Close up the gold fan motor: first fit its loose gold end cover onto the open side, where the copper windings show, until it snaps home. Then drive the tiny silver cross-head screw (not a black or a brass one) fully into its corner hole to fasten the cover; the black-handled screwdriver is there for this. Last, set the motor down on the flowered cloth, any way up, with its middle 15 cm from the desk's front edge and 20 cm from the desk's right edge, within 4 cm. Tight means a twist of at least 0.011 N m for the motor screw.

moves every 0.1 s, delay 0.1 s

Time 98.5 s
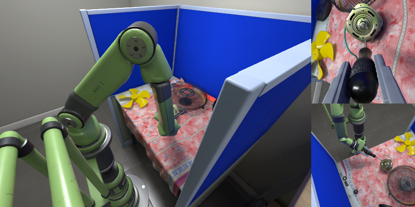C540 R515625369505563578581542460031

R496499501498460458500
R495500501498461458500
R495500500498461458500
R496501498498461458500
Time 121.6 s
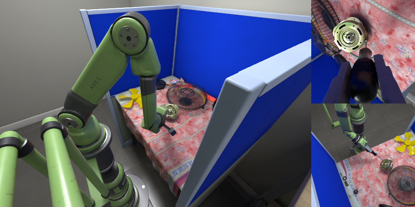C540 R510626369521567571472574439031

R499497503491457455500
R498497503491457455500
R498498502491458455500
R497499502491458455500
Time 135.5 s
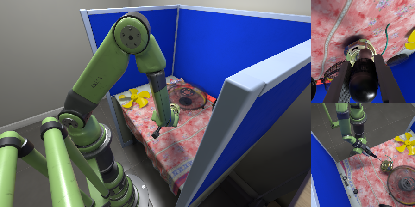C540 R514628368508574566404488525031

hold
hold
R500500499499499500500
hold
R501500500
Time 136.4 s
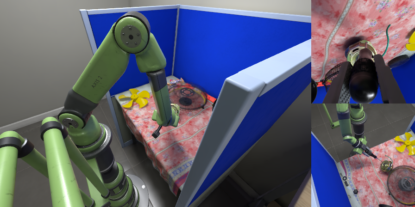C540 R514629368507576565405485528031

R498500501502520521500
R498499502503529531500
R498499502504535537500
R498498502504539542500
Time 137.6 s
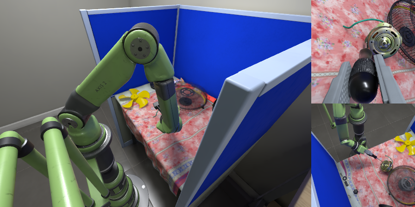C540 R513626371497564576568445548031

R503499501504540543500
R504499501504540542500
R504500500504540543500
R504500499504540543500
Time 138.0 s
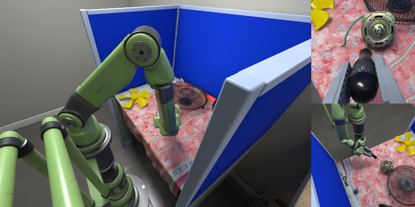C540 R515626372505560579600495498031

R504501499504539543500
R503501499504540543500
R503502498504539542500
R502503497504539542500
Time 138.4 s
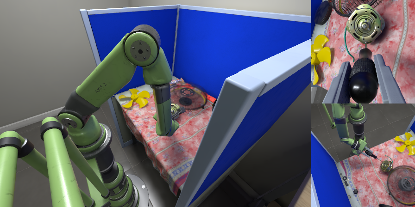C540 R516626371513561578564554446031

R502503497504540543500
R501503497504540543500
R500503497504540543500
R499503497504540542500
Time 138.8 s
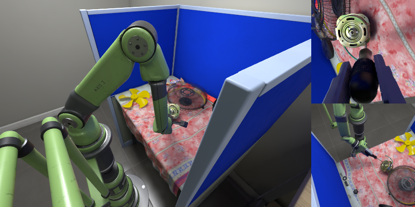C540 R517627370517565574501575433031

R499503497504540543500
R498503498504540543500
R497503498504541543500
R496502499504541542500
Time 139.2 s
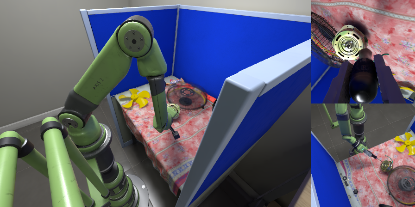C540 R516628369516571568430557457031

R497502499504538540500
R498501499502525526500
R499501500501511512500
hold
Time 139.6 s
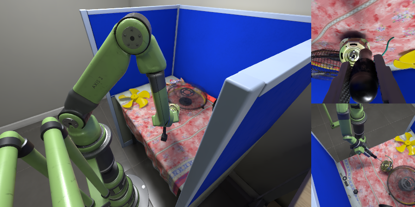C540 R515629369511575566402520495031

hold
R500500500
R499494494500499498500
R497484484500496496500
R495480481501489489500
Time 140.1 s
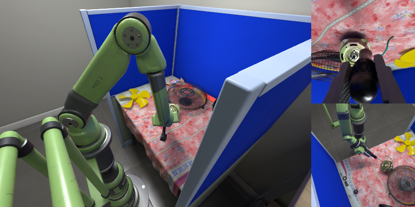C540 R515629368511575566402519495031

R494484488502479481500
R492492498503472474500
R491496504504470471500
R490499507505470470500
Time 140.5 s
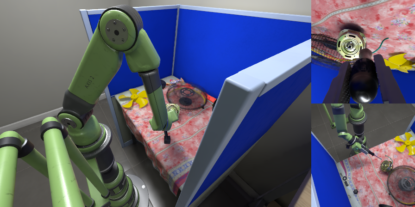C540 R513622363511570570413541473031

R491500508506470470500
R491502509507470470500
R492503510507471468500
R493505511508472468500
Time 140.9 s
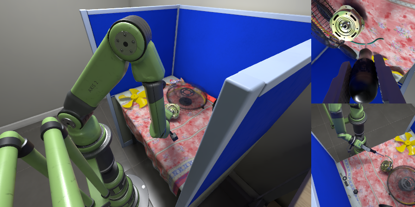C540 R509622366507560579452572450031

R494506511508472468500
R495507511508472468500
R495508510507473467500
R496508509506473467500
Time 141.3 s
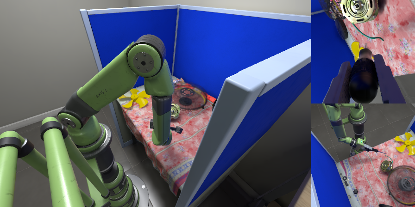C540 R506625370499550587507587451031

R496508508505472467500
R496508507505472468500
R496508506505472468500
R496507505505472468500
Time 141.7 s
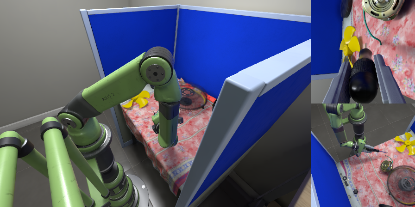C540 R505628374487545588559575470031

R496507505505472467500
R496507504505473468500
R496507504506472468500
R497507504507471469500
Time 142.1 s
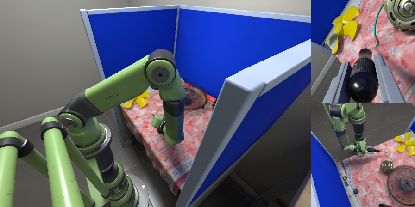C540 R503631376474548584590542503031

R497507503507471470500
R499510501506477476500
R501516496503487487500
R503521492
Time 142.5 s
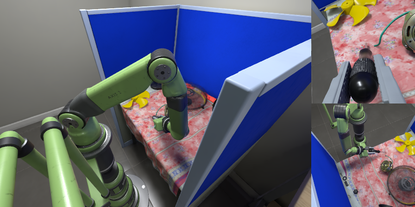C540 R502634377464552577591504540031

R505523489
R505523489
R505524489
R505524490
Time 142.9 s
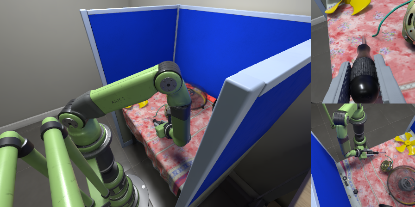C540 R504642373462552577590500544031

R504524492
R503525493
R503525494
R502523496
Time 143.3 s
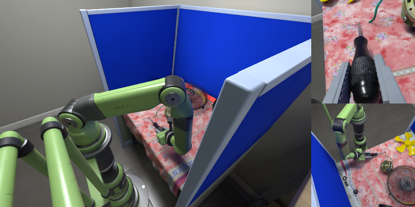C540 R505652370462552577590500544031

R501517498
R501511499499500499520
hold
hold
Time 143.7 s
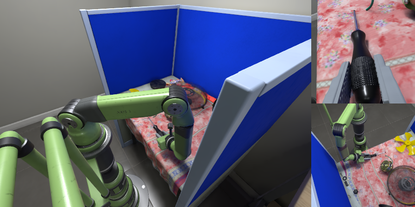C540 R506659369463552577590500544031

hold
hold
hold
hold
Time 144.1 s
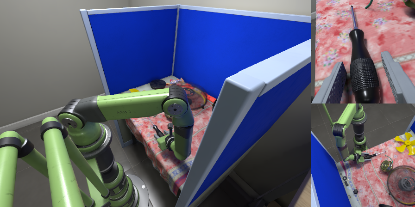C540 R506659369463553576590500544051

hold
R501481499500502501500
R505463500499505501531
R513458510496511500500
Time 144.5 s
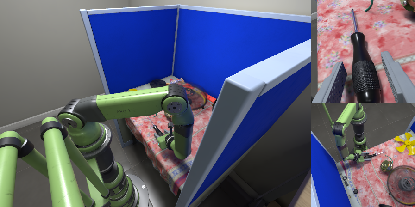C540 R506655369464553577591500542051

R521468524494515499540
R527479536493519499540
R530487540493521499535
R530495543493523499500
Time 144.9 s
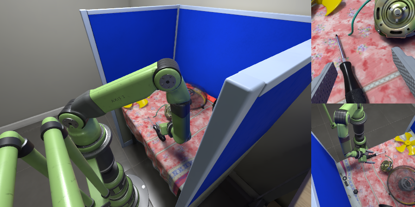C540 R515643378481560578597502522090

R528500545493523499500
R525505546494521499500
R521507543495516499500
R513506529497510499500
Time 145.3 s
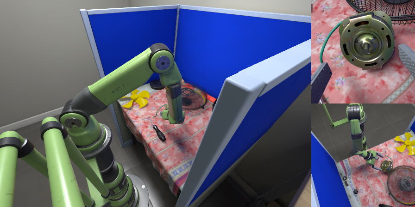C540 R525643396504567574600502493104

hold
hold
hold
R500505504500499499500
